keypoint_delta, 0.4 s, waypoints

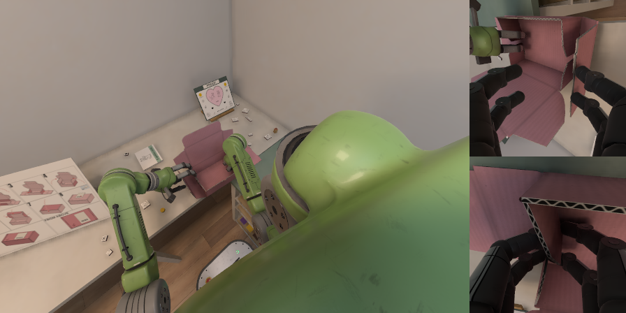R -9 711 461, -4 96 29, -76 16 -63, 0, tips 19 5 140, 18 21 146, -18 6 143, -18 -8 144. L -200 577 305, 44 75 49, -67 64 -38, 61, tips 19 39 146, 18 -38 147, -18 -37 146, -18 38 147. Base. Head -41 54. Camera 736, 0 81 58, 100 0 0

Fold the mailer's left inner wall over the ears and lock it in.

R500508498499500498506499504t500508495i500496501m500492496r500511495 L434534450507488517500489505t500499500i500500500m500500500r500500500 B500500500
